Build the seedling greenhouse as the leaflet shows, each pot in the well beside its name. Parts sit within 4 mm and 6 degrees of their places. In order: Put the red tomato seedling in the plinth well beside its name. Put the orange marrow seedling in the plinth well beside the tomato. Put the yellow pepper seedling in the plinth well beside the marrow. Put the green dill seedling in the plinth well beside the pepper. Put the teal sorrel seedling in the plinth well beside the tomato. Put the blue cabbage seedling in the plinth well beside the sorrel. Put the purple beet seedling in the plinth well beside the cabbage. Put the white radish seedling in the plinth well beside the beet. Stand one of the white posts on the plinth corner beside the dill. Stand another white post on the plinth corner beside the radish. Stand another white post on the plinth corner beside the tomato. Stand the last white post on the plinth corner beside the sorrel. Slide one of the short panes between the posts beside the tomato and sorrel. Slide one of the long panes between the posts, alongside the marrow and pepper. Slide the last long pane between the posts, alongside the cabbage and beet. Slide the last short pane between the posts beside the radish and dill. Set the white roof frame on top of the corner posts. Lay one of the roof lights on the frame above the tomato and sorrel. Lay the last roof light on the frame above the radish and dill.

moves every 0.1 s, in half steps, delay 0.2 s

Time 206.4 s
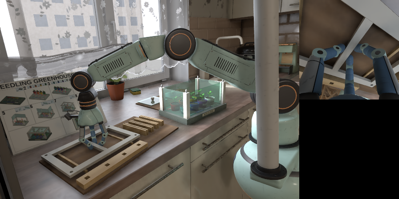C516 R437589429500600500563500577021t500482648i516510647m485510647e521504431

Rt500514493i491489495m509488495
Rt500516490i494488494m507487493
Rt500514490i499488495m503487494
hold
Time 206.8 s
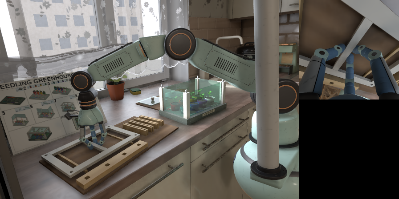C516 R438588429500600500563500577015t500482649i511509648m488509648e521504431

hold
R500484500
R500466500
R502452502
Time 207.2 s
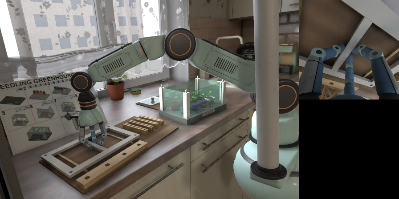C516 R438589429500600500563500577015t500481647i511507646m488508646e521504431

R511444509
R535438528500502500500
R561438548
R574438557500504500500
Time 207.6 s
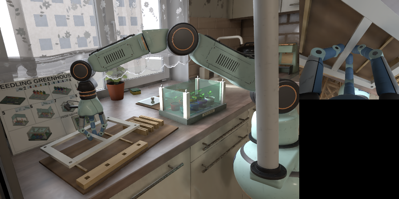C516 R439578431500600500564500577015t500481647i511507646m488507646e523500431

R573438559500506500500
R574440557
R573442559500504498500
R575442561500506498500
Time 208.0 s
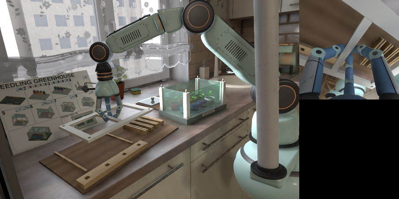C516 R455565443499600500566500575015t500481647i511507646m488507646e537483436

R577442560
R577442560500504498500
R577442562500506498500
R579452564
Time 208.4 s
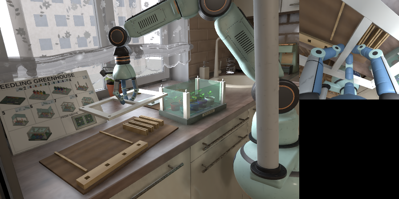C516 R471553456499600500568500573015t500481647i511507646m488507646e553472441

R581464564500504498500
R586476569500506498500
R586488569500506498500
R588496571500506498500
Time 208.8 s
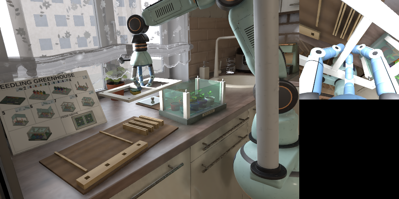C516 R489544470500600500571500571015t500481647i511507646m488507646e568465443

R588498571
R588500569500504500500
R590500569500506500500
R590500569502506498500
